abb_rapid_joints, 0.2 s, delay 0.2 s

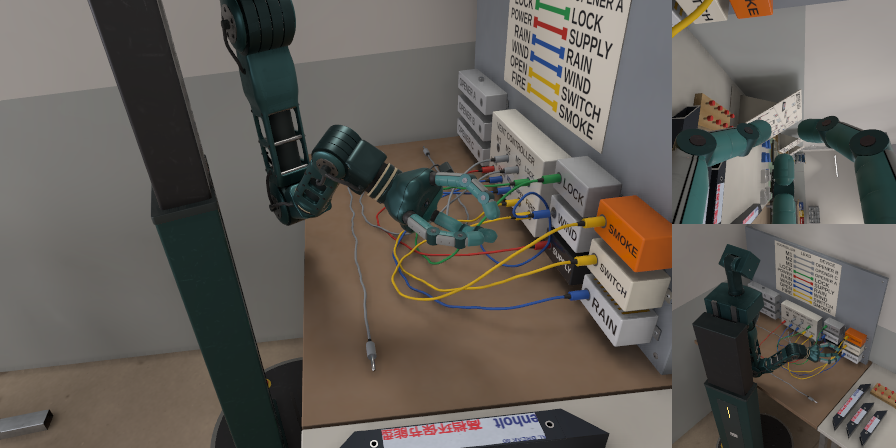R joints 77 -3 140 32 -90 18, 267 -402 242, 44 -89 -7, -49 -31 82, 27, tips 0 -21 152, 19 11 152, -19 11 152. Torso joints 677. Base. Camera -55 -872 605, 21 83 -52, 94 -31 -11
MoveAbsJ [77.1,-2.7,139.6,32.0,-90.0,18.5], vmax, fine, tool0;
g_MoveTo 27.1;
Set_thumb [0.0,-21.4,152.1];
Set_index [19.4,11.2,152.1];
Set_middle [-18.9,10.9,151.8];
Set_torso [676.9];
Set_base [0.0,0.0,0.0];

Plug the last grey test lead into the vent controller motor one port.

MoveAbsJ [81.2,-14.2,141.1,31.5,-79.5,27.5], vmax, fine, tool0;
Set_index [20.1,11.1,152.2];
Set_middle [-18.0,10.5,151.7];
Set_base [0.2,0.0,0.0];
